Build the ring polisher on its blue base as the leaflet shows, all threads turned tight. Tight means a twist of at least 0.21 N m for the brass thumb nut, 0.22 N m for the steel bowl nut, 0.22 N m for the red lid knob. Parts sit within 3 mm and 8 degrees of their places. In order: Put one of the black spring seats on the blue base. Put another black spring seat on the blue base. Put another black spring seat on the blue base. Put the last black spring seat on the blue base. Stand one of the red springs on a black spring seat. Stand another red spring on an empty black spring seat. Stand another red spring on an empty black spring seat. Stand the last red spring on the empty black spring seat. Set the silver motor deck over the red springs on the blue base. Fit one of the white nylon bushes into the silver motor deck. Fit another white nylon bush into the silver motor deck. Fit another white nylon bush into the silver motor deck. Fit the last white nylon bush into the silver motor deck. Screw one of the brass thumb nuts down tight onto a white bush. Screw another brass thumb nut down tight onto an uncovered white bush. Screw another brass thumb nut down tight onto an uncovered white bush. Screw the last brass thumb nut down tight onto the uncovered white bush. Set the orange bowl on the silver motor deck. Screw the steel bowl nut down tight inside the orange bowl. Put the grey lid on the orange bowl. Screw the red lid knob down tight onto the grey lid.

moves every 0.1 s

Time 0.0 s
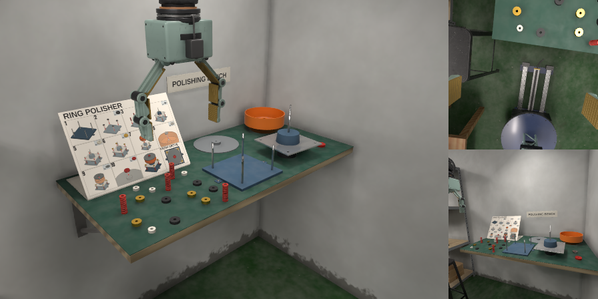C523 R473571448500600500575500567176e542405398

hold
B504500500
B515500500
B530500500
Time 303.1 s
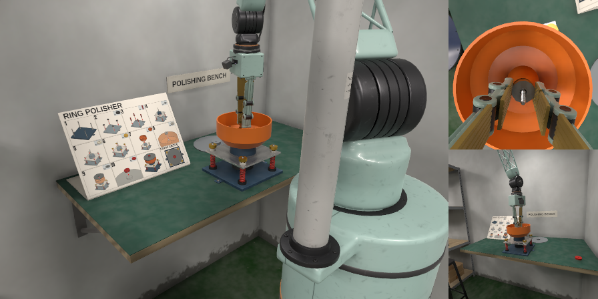C523 R515603562500600500476500597035e531416506

R499501501500541500500
R499501501500540500500
R499501501500540500500
R499501501500541500500
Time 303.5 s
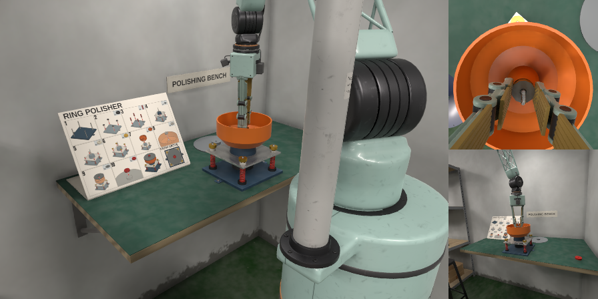C523 R515603562500600500536500593035e531415506

R499501501500541500500
R499501501500540500500
R499501501500540500500
R500501501500540500500
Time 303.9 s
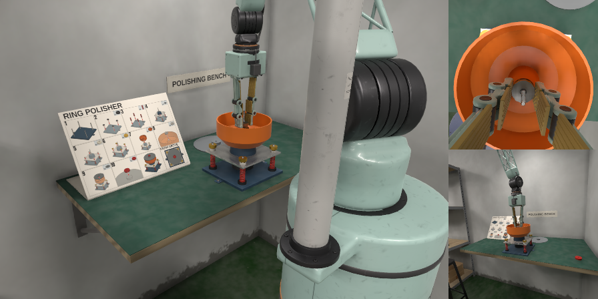C523 R515603562500600500584500555035e531416506

R500501501500540500500
R500501501500541500500
R499501501500541500500
R500501501500540500500
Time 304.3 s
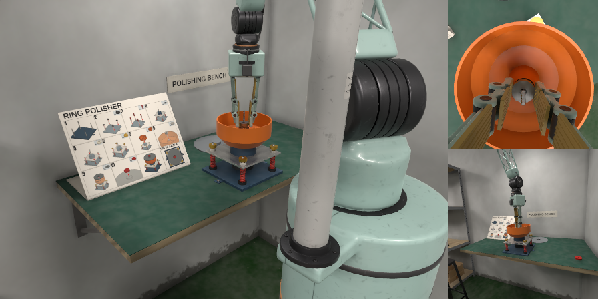C523 R515603562500600500600500497035e531416506

R500501501500540500500
R500501501500541500500
R500501501500541500500
R500501501500541500500
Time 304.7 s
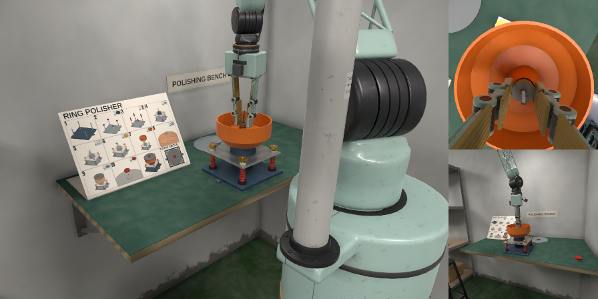C523 R515603562500600500579500439035e531416506

R500501501500540500500
R500501501500540500500
R500501501500540500500
R500501501500540500500
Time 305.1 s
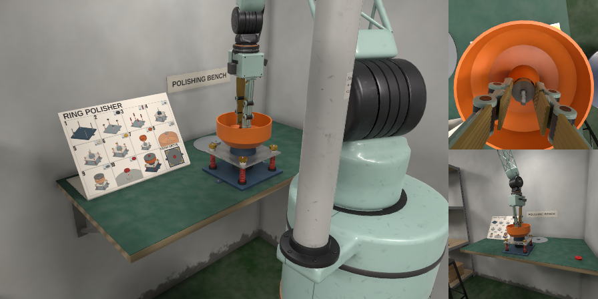C523 R515603562500600500531500405035e531416506

R500501501500541500500
R500501501500541500500
R500501501500540500500
R500501501500540500500
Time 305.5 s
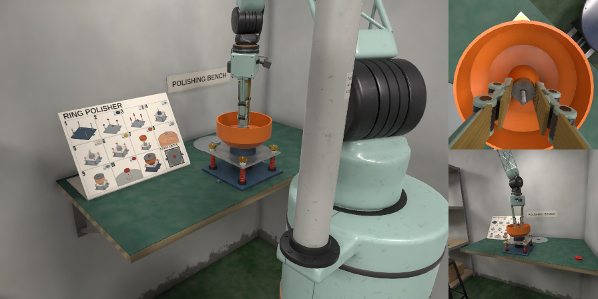C523 R515603562500600500470500405035e531416506

R500501501500540500500
R500501501500540500500
R500502501500537500510
R500502501500530500500
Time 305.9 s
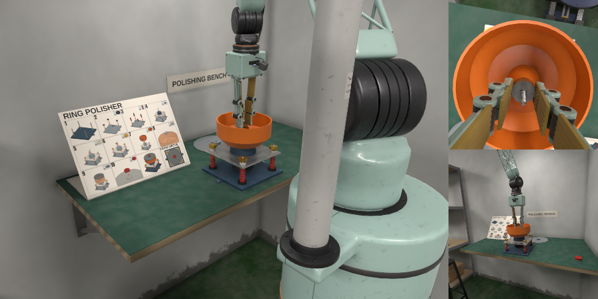C523 R515603562500600500423500436035e531416506

R500501501
R500499500500496500500
R500497499500480500500
R500498499500468500500
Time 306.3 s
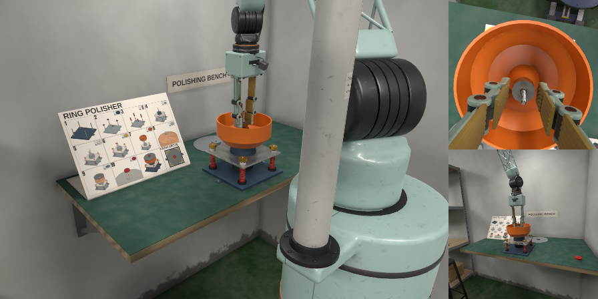C523 R515602563500600500432500427045e531415506

R500500500500461500500
R500500500500459500500
R500500500500460500500
R500500500500460500500
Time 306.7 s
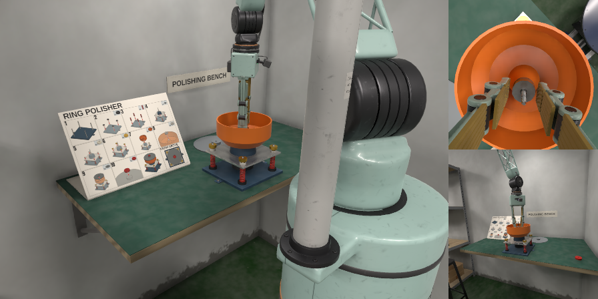C523 R515603563500600500488500401045e531415506

R500500500500460500500
R500500500500460500500
R500500500500459500500
R500500500500459500500
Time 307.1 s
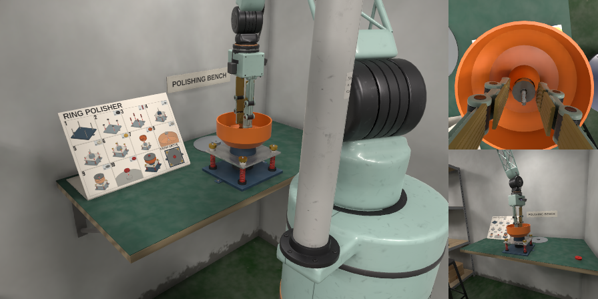C523 R515603563500600500548500412045e531415506

R500500500500460500500
R500500500500460500500
R500500500500460500500
R500500500500460500500
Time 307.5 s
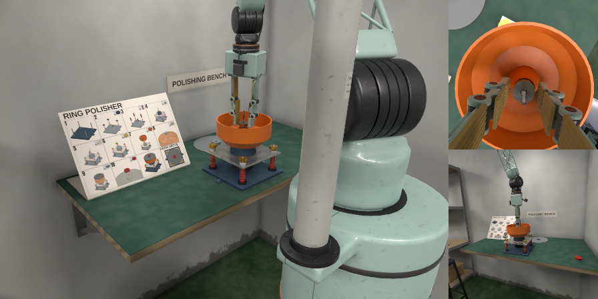C523 R515602563500600500590500457045e531415506

R500501500500460500500
R500501500500460500500
R500500500500460500500
R500499500500460500500
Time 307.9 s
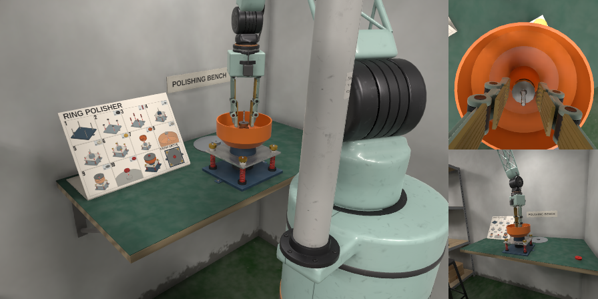C523 R515603563500600500598500518045e531416506

R500500500500460500500
R500500500500460500500
R500500500500459500500
R500500500500460500500
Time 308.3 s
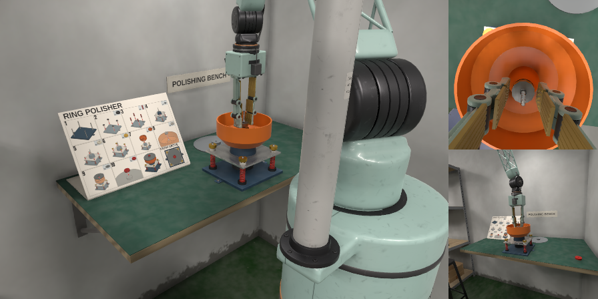C523 R515603563500600500569500572045e531415506

R500500500500460500500
R500500500500460500500
R500500500501460500500
R500500500500460500500
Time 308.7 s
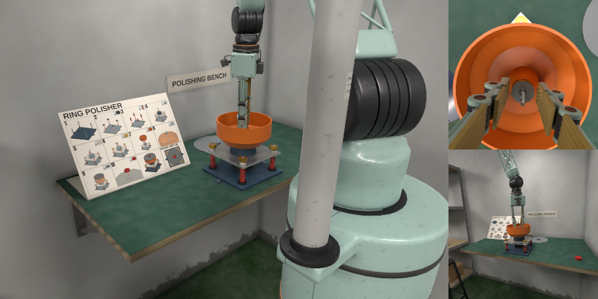C523 R515603563500600500515500599045e531415506

R500500500500459500500
R500500500500460500500
R500500500500460500500
R500500500500460500500
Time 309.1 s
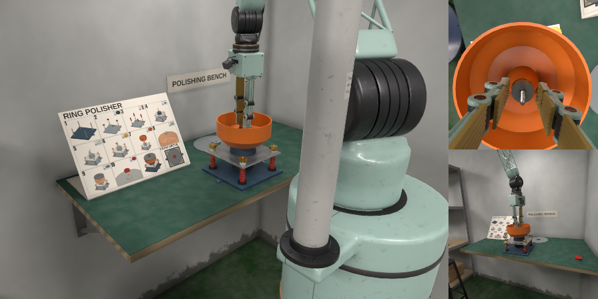C523 R515603563500600500454500589045e531415506

R500500500500460500500
R500500500500462500500
R500500500500470500500
R500500500500479500500
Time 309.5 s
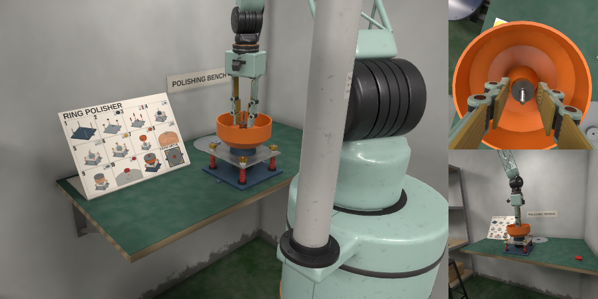C523 R515603563500600500416500555045e531416506

R500500500500490500500
hold
hold
R500500500500501500482
hold
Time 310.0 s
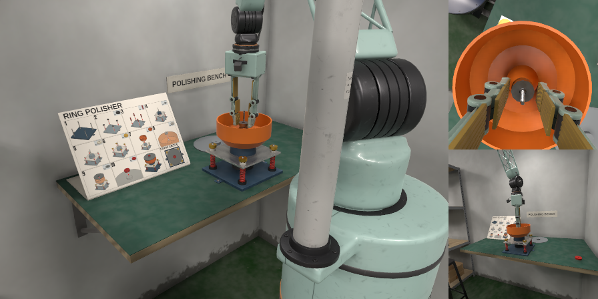C523 R515603563500600500414500550045e531416506

hold
hold
hold
hold
R500500500500500500493
R500500500500500500504
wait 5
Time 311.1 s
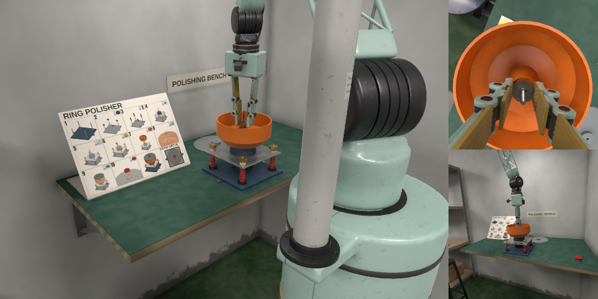C523 R515603563500600500414500550033e531416506

R500500500500508500500
R500500500500517500500
R500500500500527500500
R499500500500536500500
